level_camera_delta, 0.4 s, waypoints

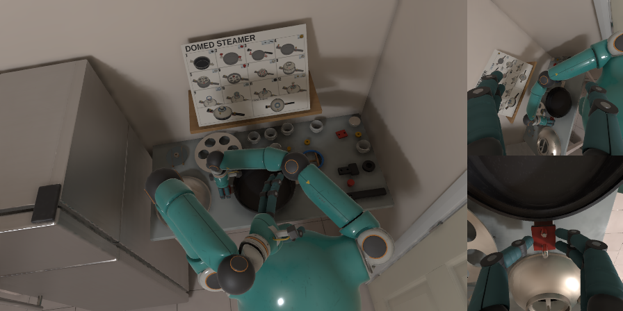R -192 1260 608, 0 100 -3, 11 -2 -99, 34, tips 0 -28 146, 12 24 147, -12 24 147. L 38 744 307, 48 45 75, 36 68 -64, 126, tips 0 75 145, 12 -74 147, -12 -74 147. Base. Camera 2178, -10 85 52, 99 12 0

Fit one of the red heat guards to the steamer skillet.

R511463506499499499512t500494500i500508500m500508500 L500500500 B500500500
